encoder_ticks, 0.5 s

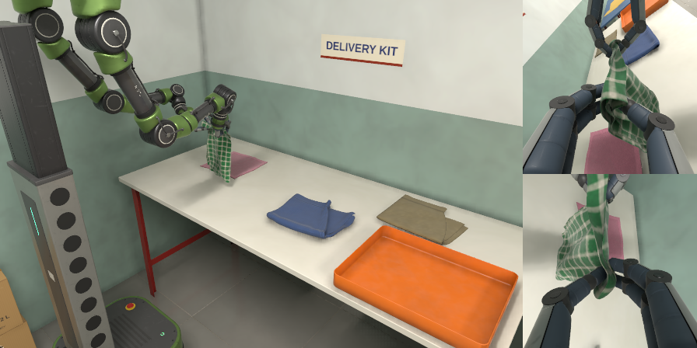R joints -2 16 90 22 -106 -11, 644 -97 1099, 59 47 -66, 74 0 67, 0, tips 0 -11 145, 12 6 145, -12 4 146. L joints -1 26 64 44 -103 -37, 644 16 1098, 32 -88 -35, -74 0 -67, 0, tips 0 10 146, 12 -8 147, -12 -7 147. Torso joints 842. Base. Camera -529 -1392 1704, 67 61 -43, 67 -75 -2
2023,2235,3068,2299,846,1926,0,0,-11,145,12,6,145,-12,4,146,2038,2345,2774,2548,881,1628,0,0,10,146,12,-8,147,-12,-7,147,842,0,0,2048

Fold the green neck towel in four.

2022,2203,3032,2293,909,1901,0,0,15,130,12,-11,136,-12,-16,136,2040,2333,2713,2539,933,1575,0,0,-20,128,12,16,134,-12,17,135,842,0,0,2048
